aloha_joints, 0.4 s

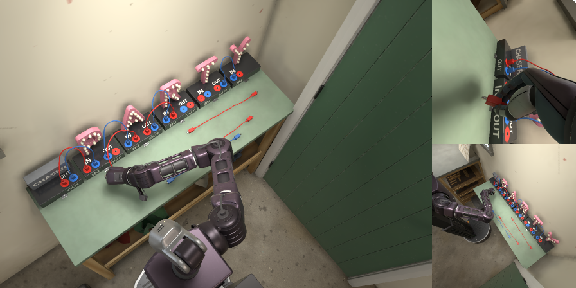R joints 57 39 -85 114 20 -53 22, 491 -23 926, 43 -14 -89, 49 87 10, 7, tips 12 27 105, 20 48 106, 6 47 105, -9 35 47, -18 35 43. Torso joints 743. Base. Camera -17 92 2285, 26 -34 -90, -62 -78 11
[0.991, 0.673, -1.486, 1.992, 0.343, -0.929, 0.388, 0.09, 0.012, 0.027, 0.105, 0.020, 0.048, 0.106, 0.006, 0.047, 0.105, -0.009, 0.035, 0.047, -0.018, 0.035, 0.043, 0.743, 0.000, 0.000, 0.000]

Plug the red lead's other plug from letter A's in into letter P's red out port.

[0.976, 0.806, -1.526, 2.015, 0.157, -0.701, 0.230, 0.00, 0.014, 0.043, 0.100, 0.018, 0.039, 0.103, 0.005, 0.040, 0.102, -0.009, 0.035, 0.047, -0.018, 0.035, 0.043, 0.743, 0.000, 0.000, 0.000]
